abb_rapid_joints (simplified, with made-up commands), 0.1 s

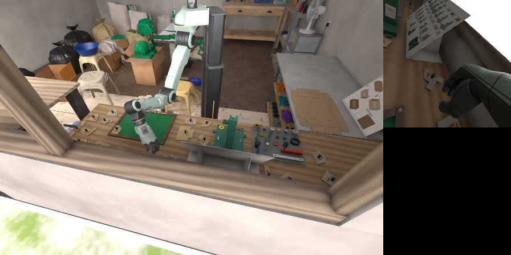R joints -54 41 77 31 -96 -50, 376 601 86, 0 -1 -100, -40 92 -1, 25, tips 20 34 149, 31 77 150, 8 78 150, -13 48 80. Torso joints 580. Base. Camera 239 1282 886, -10 -71 -70, -99 16 -2
MoveAbsJ [-54.0,40.9,76.6,31.1,-95.9,-50.5], v10, fine, tool0;
g_MoveTo 24.5;
Set_thumb [19.7,34.3,148.8];
Set_index [30.9,77.4,149.5];
Set_middle [7.9,78.5,150.1];
Set_ring [-13.1,48.1,79.6];
Set_torso [580.1];
Set_base [0.0,0.0,0.0];

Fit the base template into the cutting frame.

MoveAbsJ [-57.7,45.9,65.9,35.6,-98.3,-63.8], v500, fine, tool0;
g_MoveTo 24.2;
Set_thumb [19.8,34.5,148.8];
Set_middle [7.9,78.6,150.0];
Set_ring [-13.1,48.0,79.0];
